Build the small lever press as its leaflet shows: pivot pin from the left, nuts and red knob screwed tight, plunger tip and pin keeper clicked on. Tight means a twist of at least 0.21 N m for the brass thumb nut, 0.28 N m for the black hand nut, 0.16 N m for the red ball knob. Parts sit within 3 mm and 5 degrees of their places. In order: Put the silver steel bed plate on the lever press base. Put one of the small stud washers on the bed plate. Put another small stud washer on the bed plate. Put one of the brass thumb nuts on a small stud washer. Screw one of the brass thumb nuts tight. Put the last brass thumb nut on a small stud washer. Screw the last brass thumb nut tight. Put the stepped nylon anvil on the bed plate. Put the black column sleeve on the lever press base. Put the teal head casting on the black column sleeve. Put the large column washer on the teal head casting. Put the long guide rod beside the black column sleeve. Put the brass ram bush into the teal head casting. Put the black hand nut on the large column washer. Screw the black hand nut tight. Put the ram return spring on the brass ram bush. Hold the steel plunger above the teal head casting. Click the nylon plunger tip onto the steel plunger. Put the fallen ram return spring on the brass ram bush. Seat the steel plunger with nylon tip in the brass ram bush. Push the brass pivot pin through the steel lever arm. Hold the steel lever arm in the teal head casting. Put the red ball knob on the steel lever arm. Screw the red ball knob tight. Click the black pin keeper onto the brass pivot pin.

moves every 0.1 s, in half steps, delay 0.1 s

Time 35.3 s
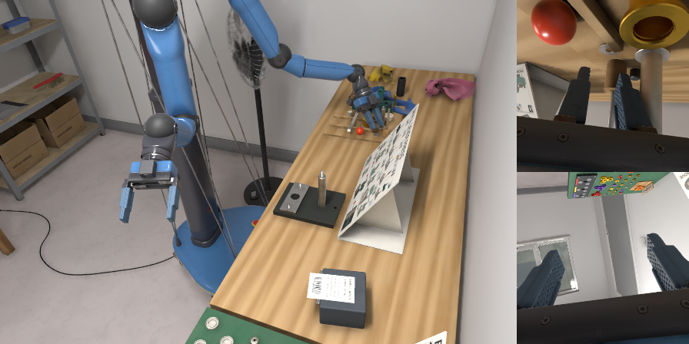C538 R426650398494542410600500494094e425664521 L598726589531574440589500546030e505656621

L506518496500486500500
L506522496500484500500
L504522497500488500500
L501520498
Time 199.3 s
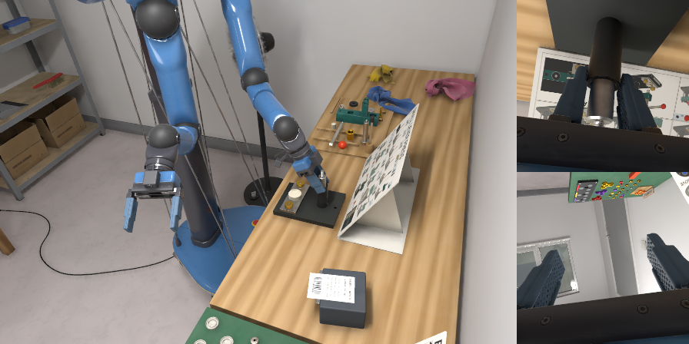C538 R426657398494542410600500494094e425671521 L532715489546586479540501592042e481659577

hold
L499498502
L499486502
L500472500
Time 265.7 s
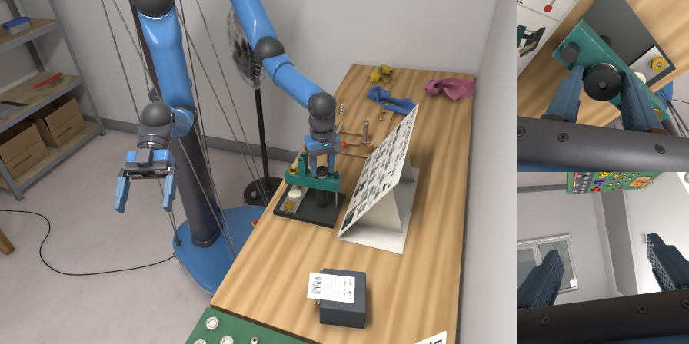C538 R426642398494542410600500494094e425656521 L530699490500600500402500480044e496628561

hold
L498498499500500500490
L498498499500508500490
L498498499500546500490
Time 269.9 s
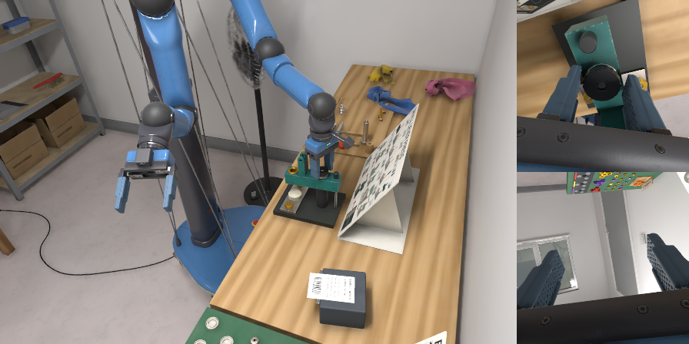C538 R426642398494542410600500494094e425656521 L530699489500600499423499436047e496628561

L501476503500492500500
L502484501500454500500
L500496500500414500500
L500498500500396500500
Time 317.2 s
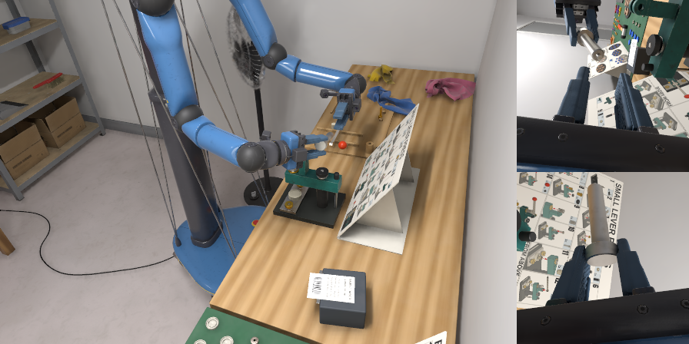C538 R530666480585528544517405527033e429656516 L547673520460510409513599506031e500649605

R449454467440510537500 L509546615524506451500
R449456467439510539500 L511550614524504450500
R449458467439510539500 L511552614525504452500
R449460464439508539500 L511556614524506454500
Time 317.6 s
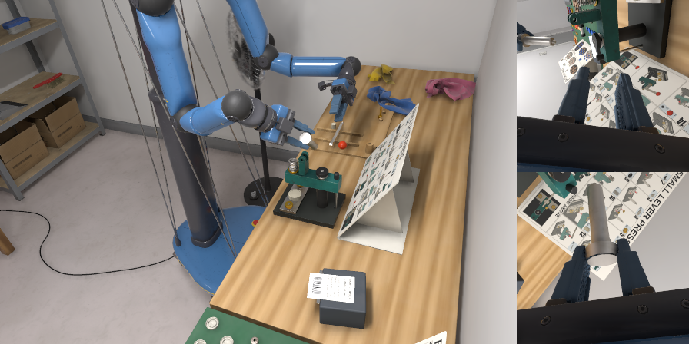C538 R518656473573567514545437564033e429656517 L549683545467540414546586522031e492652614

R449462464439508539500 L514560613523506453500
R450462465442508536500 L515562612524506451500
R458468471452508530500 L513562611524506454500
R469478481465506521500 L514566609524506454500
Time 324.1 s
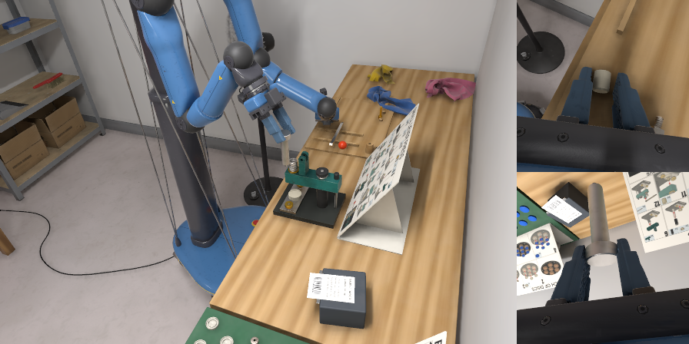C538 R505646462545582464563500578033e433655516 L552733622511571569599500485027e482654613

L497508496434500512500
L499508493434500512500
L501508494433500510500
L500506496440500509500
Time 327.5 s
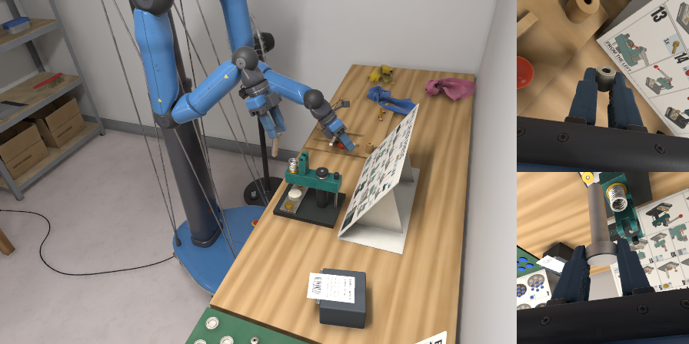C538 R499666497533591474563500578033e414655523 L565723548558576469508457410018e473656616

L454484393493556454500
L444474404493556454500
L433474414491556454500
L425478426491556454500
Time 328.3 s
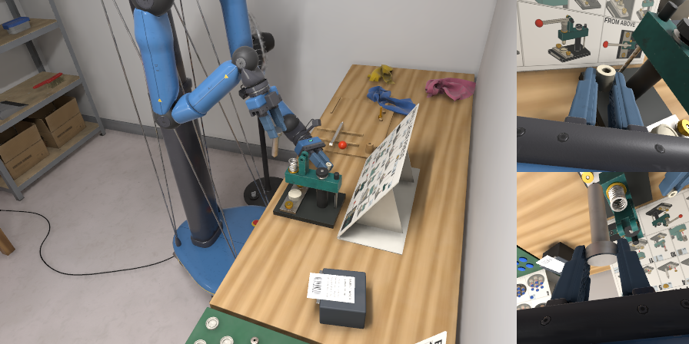C538 R499665497533591474563500578033e414655523 L536716513546528416418479447018e470656617

L383514499489554468500
L391518500488548474500
L419518488491536482500
L452516470496522489500
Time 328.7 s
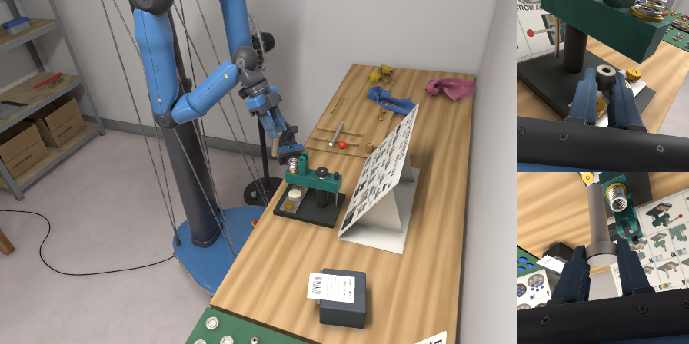C538 R499665497533591474563500578033e414655523 L512719511517514403402497482018e470656618

L480512464500512496500
L496508467
L500504482
L500500496
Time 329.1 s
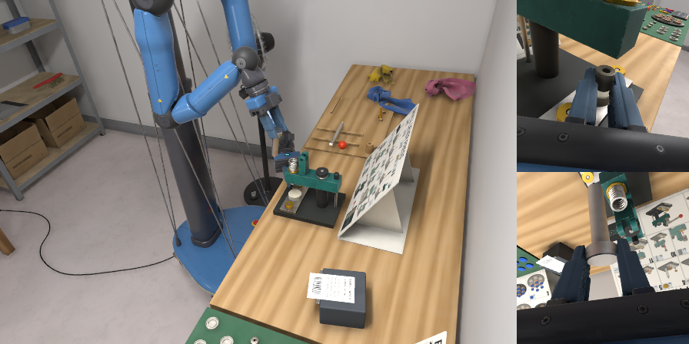C538 R499666497533591474563500578033e414655523 L508721504510512401401500490018e474655609

hold
hold
hold
hold
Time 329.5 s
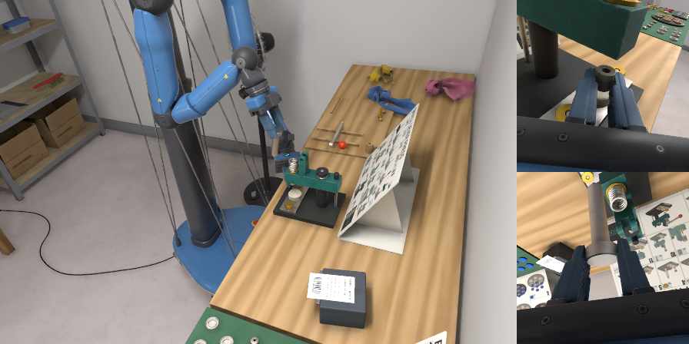C538 R499665497533591474563500578033e414655523 L508721504510513401401500490018e475655609

R514496503495500493500
R531496504487500485500
R538496505485500484500
R539496506485500484500
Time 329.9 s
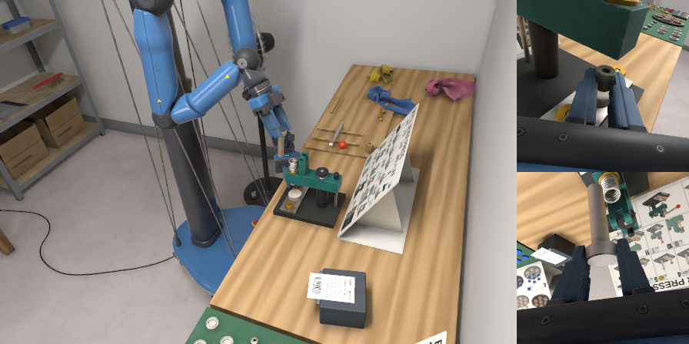C538 R504665497539587468563500578033e413655523 L508721504510513401401500489018e475655609

R533500505492500489500
R522506504
R510510503 L500500500
R502516501
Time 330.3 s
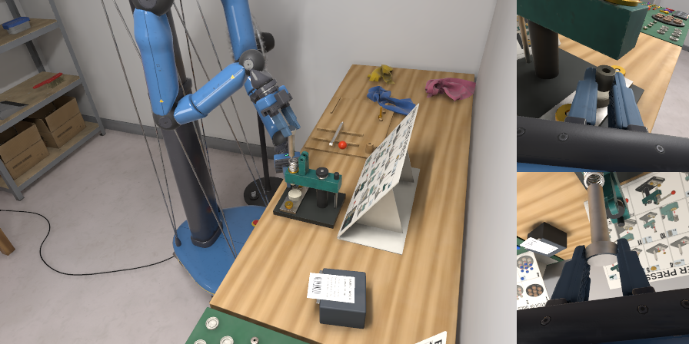C538 R510666498544582464563500578033e414655522 L508721504510513401401500489018e475655609

R499516502
R497516501
R497520501
R500526500
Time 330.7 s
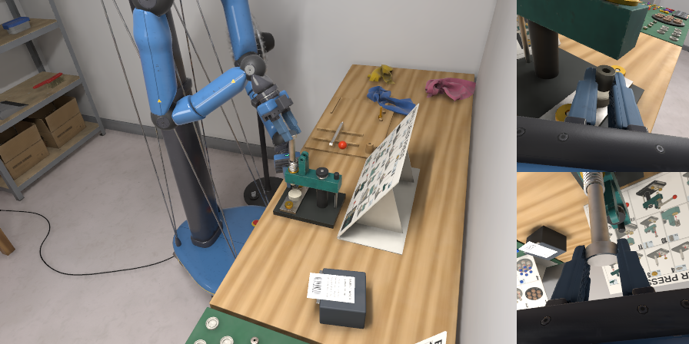C538 R510671498544582464563500578033e412655522 L508721504510513401401500489018e475655609

R499540502
R497558501
R501544498
R501516498
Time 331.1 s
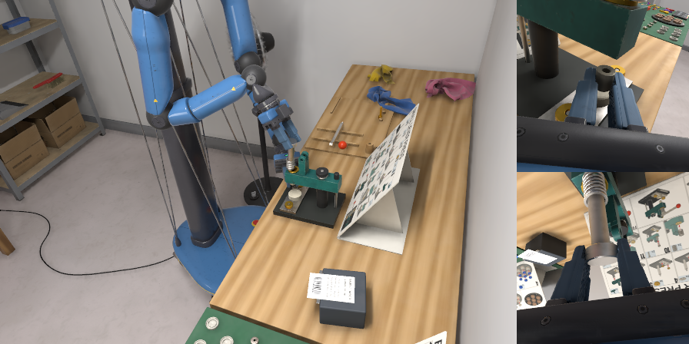C538 R511678498545582464563500578033e408654522 L508721504510513401401500489018e475655609

R497516501
hold
R498516499501500503500
hold
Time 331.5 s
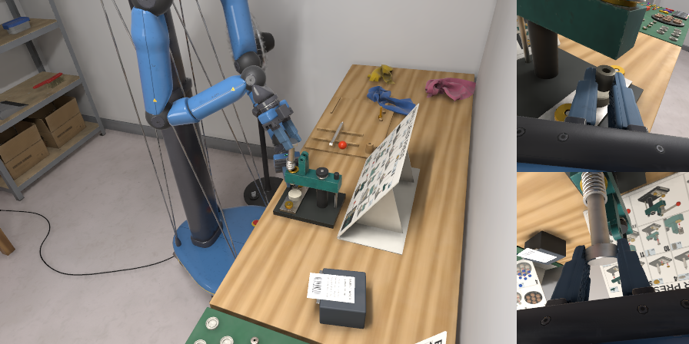C538 R510678499545581463563500578033e408654522 L508721504510512401401500489018e475655608

R498516499
R498506499
R498494499
R498478499503500504500
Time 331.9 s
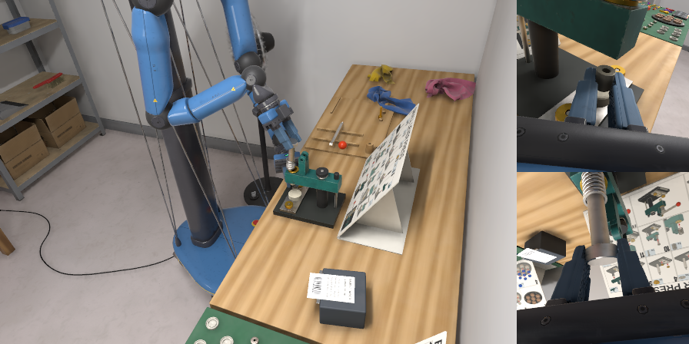C538 R511678499545582464563500578033e408654522 L508721504510513401401500489018e475655609

R498460499
R497454501
R498456504500500500500
R499464502
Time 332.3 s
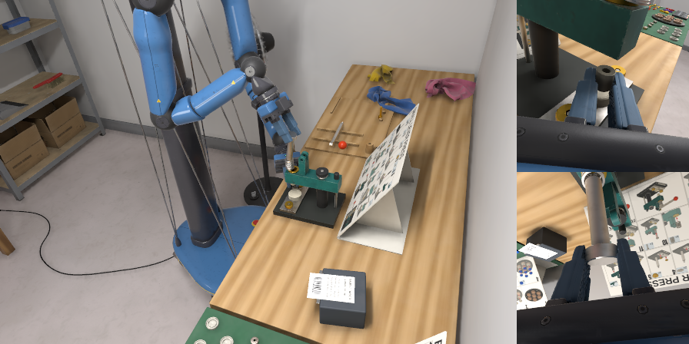C538 R510670498544583465563500578033e411655522 L508721504510513401401500489018e475655609

R500472500
R500484500
R500494500
hold
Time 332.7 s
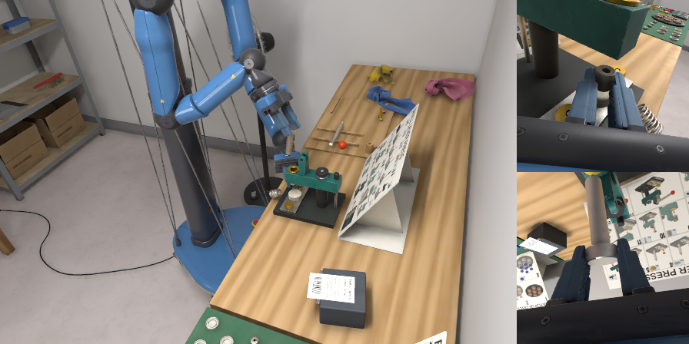C538 R510665498544583465563500578033e414655522 L509721504510513401401500489018e475655609

hold
hold
hold
hold
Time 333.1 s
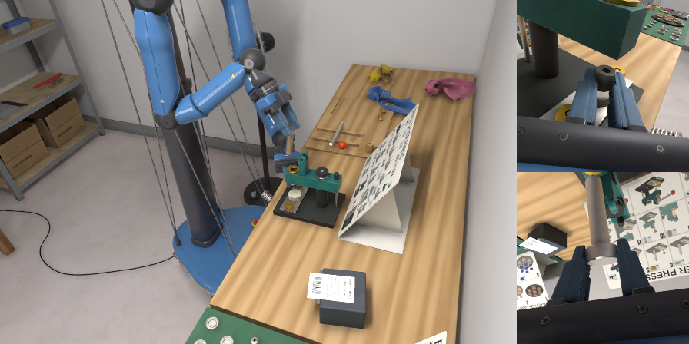C538 R510665498544583465563500578033e414655522 L508721504510513401401500489018e475655609

hold
hold
hold
hold
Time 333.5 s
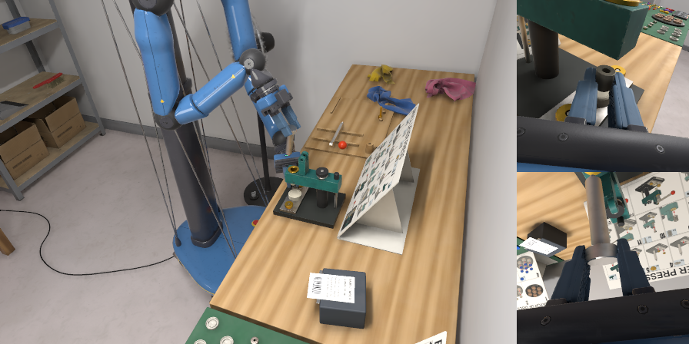C538 R510666498544583465563500578033e414655522 L508721504510513401401500489018e475655609

hold
hold
hold
hold
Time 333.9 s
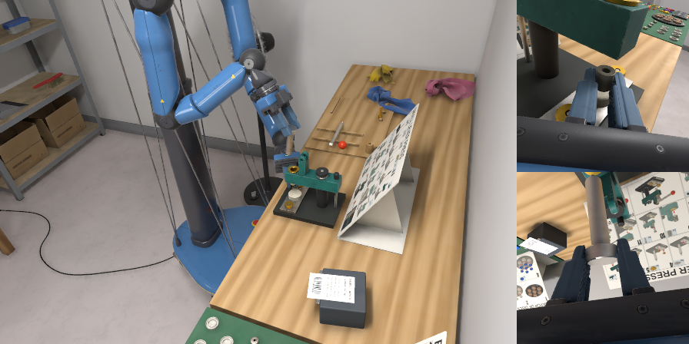C538 R510666498544583465563500578033e414655522 L508721504510513401401500489018e475655609

hold
hold
hold
hold
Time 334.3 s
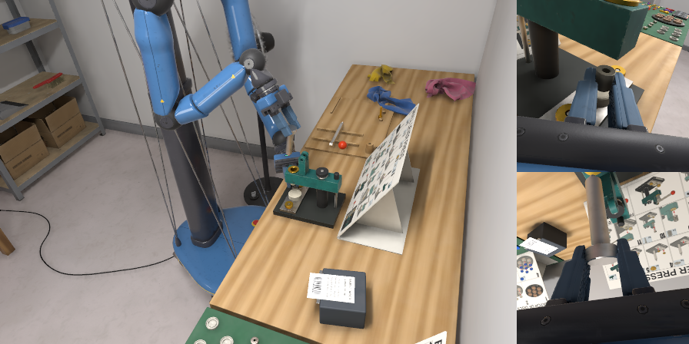C538 R510666498544583465563500578033e414655522 L508721504510513401401500489018e475655609

R500508500493500492500
R503520499485500484500
R501522498485500484500
R500522500488500488500
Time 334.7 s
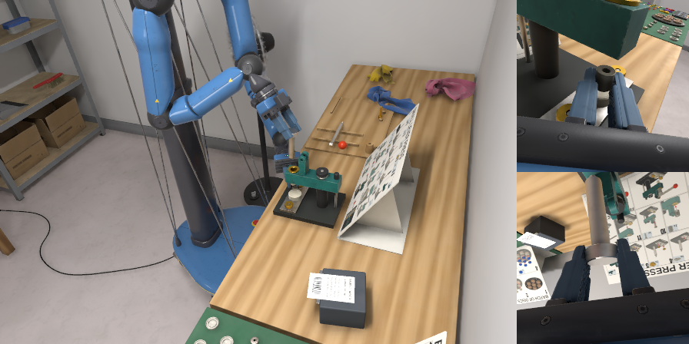C538 R511669498549577459563501578033e409655521 L509721504510513401401500489018e475655609

R499532502495500493500
R499540502
R500532500
R500518500
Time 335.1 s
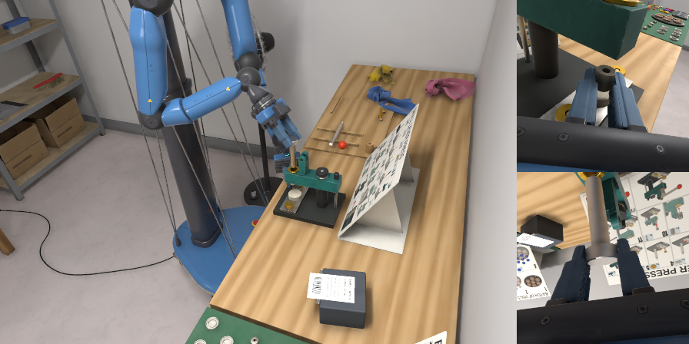C538 R511676498553573457563501578033e403653521 L508721504510513401401500489018e475655609

R497506501
R497500501
hold
hold
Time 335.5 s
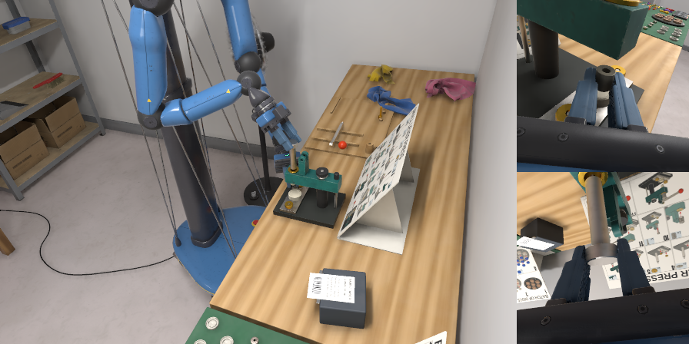C538 R511678498553573457563501578033e402653521 L508721504510513401401500489018e475655609

R500500500498500499500
R502502501
R500506500499500497500
R500506500
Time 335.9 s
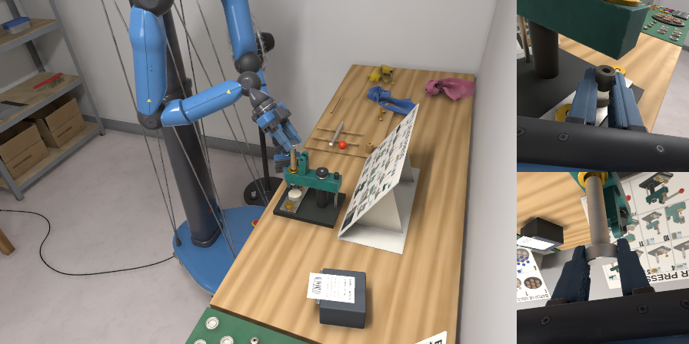C538 R511679498553573456563501578033e402653521 L508721504510513401401500489018e475655609

R499508502
R499508502
R500496500
hold
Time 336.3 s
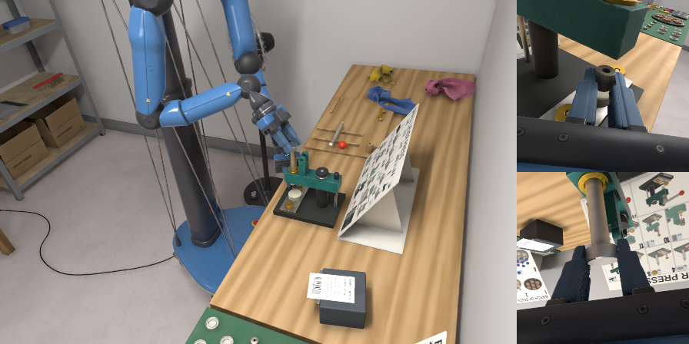C538 R511681498553572456563501578033e401653520 L508721504510513401401500489018e475655609

hold
hold
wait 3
R499496502
R499492502
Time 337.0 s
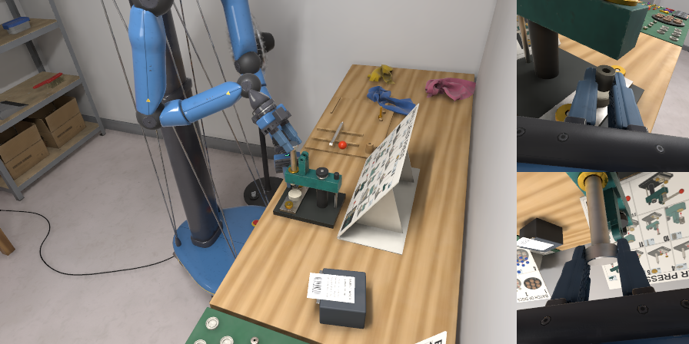C538 R511680498554572456563501578033e401653520 L508721504510513401401500489018e475655609

R500490500
R501492498
R500498500
R500504500499500502500
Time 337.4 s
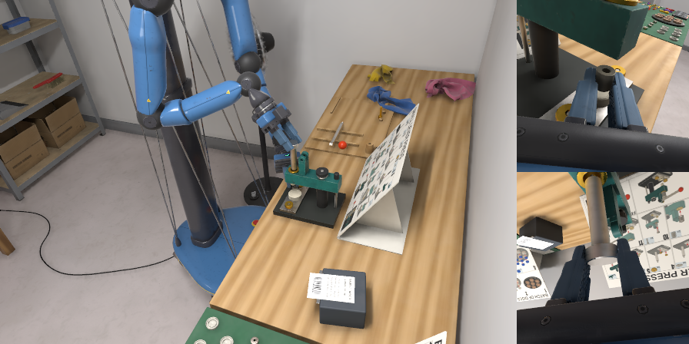C538 R511678498554572456563500578033e402653521 L508721504510513401401500489018e475655609

R500506500
R500506500
R497508501
R500496500
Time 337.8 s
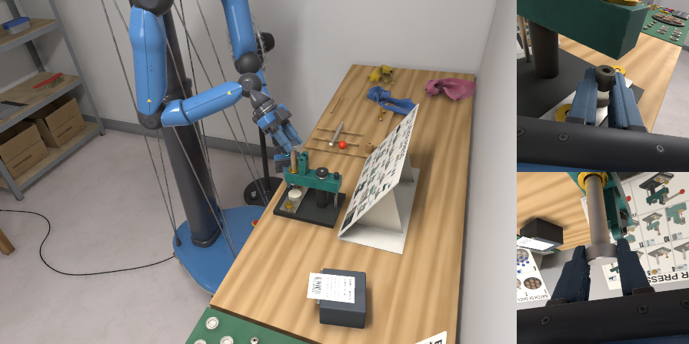C538 R511680498553573456563501578033e402653521 L508721504510513401401500489018e475655609

hold
hold
hold
hold
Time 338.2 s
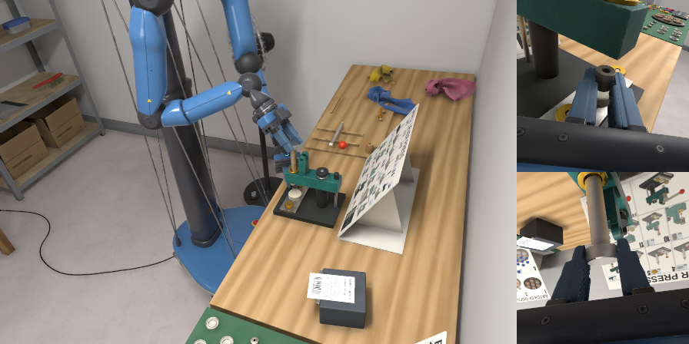C538 R511679498553573456563501578033e402653521 L508721504510513401401500489018e475655609

R497498501
R497496501
R499492502
R499490502
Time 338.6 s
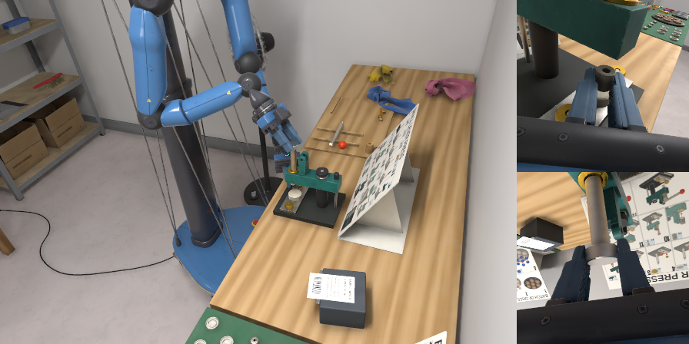C538 R511679498553573456563501578033e402653521 L508721504510513401401500489018e475655609

R497492501501500498500
R495496502
R495500502
R499504502
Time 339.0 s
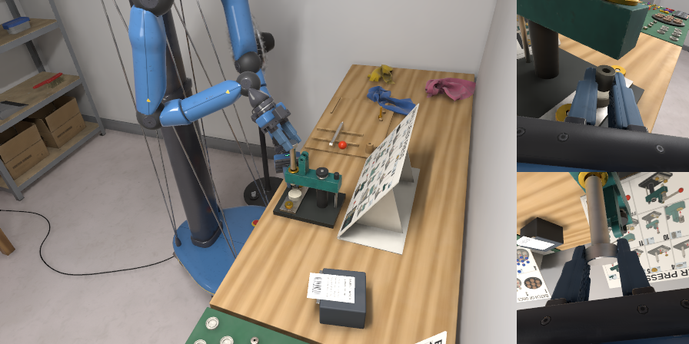C538 R510678498553573457563500578033e401653521 L508721504510513401401500489018e475655609

R499508502
R499508502
R499508502
R499506502
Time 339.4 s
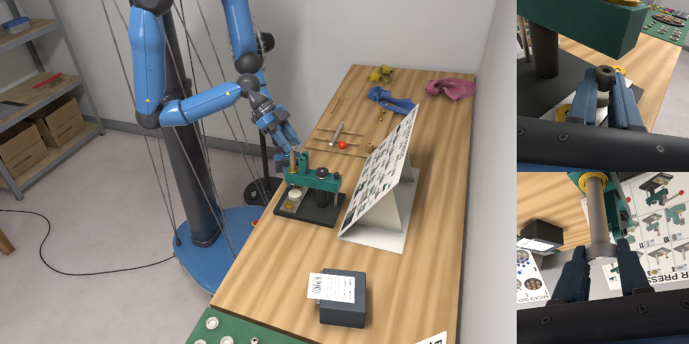C538 R510680498553573456563501578033e401653520 L508721504510513401401500489018e475655609

R500502500
hold
hold
R499514502
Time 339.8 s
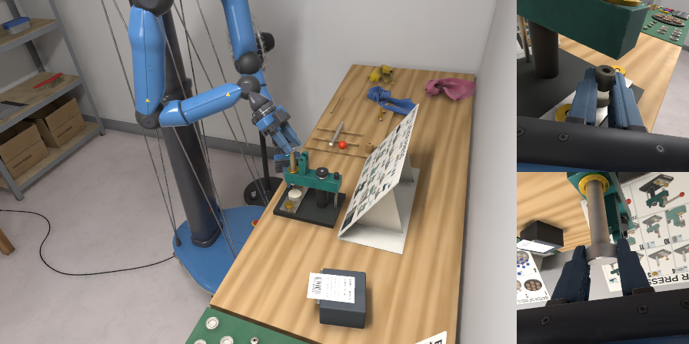C538 R510681498553573456563500578033e400653520 L508721504510513401401500489018e475655609

R499532502
R498544499500498500500
R498546499
R497532501
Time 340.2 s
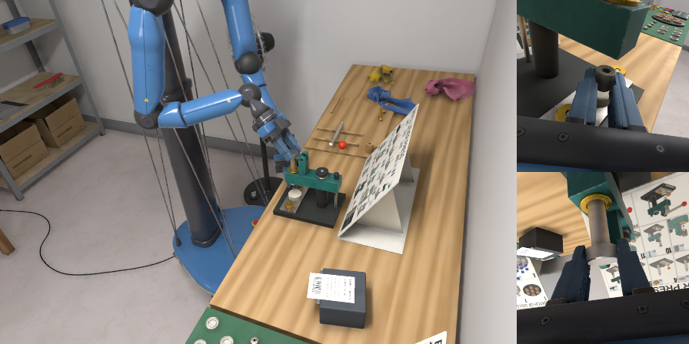C538 R511689498554573457562500578033e399652520 L508721504510513401401500489018e475655609

R499516502
hold
hold
hold
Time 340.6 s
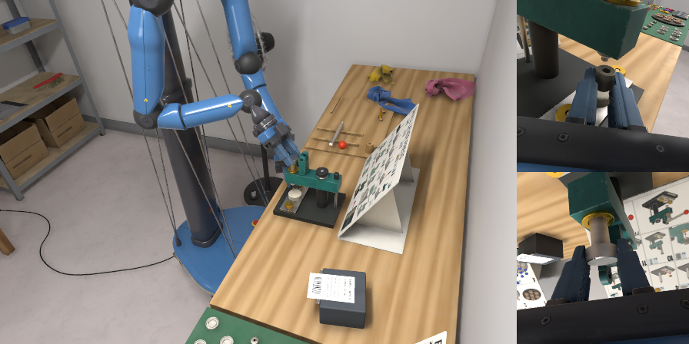C538 R511693498554573457562500578033e399652520 L508721504510513401401500489018e475655609

hold
L502500492
L502500481
L503502475
L505502476
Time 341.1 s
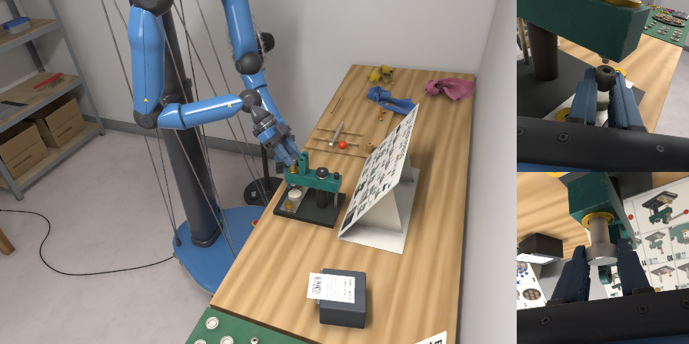C538 R511693498554573457562500578033e399652520 L509721502510512401401500489018e476654606

R499500502502500501500 L504496482
L502490492
L499486497498500499500
L498484499
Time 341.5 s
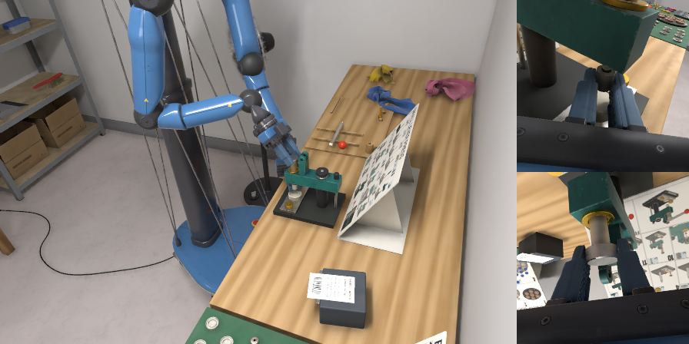C538 R511693498554573457562501578033e399652520 L510721498511513401401500489018e477654603

hold
hold
hold
L502494496496500500500
